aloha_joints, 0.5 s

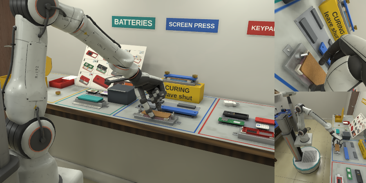R joints 23 2 122 -56 21 18, 560 -286 37, -8 -45 -89, 98 -21 2, 40, tips 21 25 176, 21 109 178, 9 63 100, -14 58 87, -31 57 78. Torso joints 382. Base. Camera -551 -468 463, 93 22 -29, 24 -97 2
[0.397, 0.042, 2.121, -0.977, 0.371, 0.322, 0.29, 0.021, 0.025, 0.176, 0.021, 0.109, 0.178, 0.009, 0.063, 0.100, -0.014, 0.058, 0.087, -0.031, 0.057, 0.078, 0.382, 0.000, 0.000, 0.000]

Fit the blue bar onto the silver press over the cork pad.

[0.434, 0.133, 1.928, -0.766, 0.436, 0.035, 0.29, 0.021, 0.025, 0.176, 0.021, 0.109, 0.178, 0.009, 0.062, 0.105, -0.014, 0.058, 0.093, -0.030, 0.055, 0.084, 0.382, 0.000, 0.000, 0.000]
